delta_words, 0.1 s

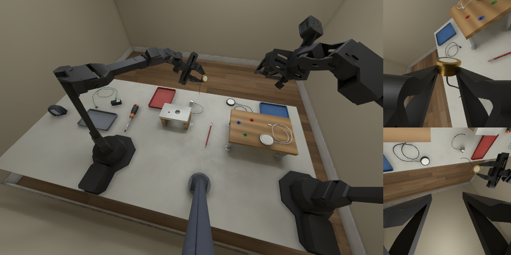R 254 282 407, -25 68 69, -94 -34 -1, 49. L 58 414 550, 82 57 -1, -41 58 -71, 26. Camera 1434, 0 85 53, 100 0 0

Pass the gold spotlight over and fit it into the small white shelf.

R left 43 up 6 away 19 tipaway 6 ccw 1 tipleft 2 L right 7 up 21 away 1 tipnear 3 ccw 5 tipright 5 close 10
